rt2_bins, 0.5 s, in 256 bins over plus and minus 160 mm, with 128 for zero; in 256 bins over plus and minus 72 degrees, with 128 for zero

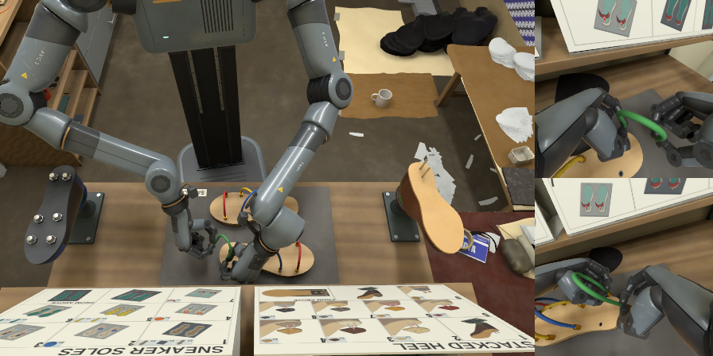R 538 -48 84, 17 70 -69, 79 -51 -32, 0, tips 17 37 109, 24 52 110, 6 45 64, -14 43 56. L 586 -22 71, -43 -47 -77, -89 38 26, 0, tips 16 -37 108, 24 -51 109, 6 -44 69, -13 -41 61. Base. Camera 866 6 998, -47 12 -87, 19 98 3

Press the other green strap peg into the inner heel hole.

0 128 166 117 140 126 134 255 128 128 128 128 128 128 128 128 128 128 128 128 130 149 127 131 128 111 254 128 127 128 128 130 128 128 128 127 128 128 127 128 128 128
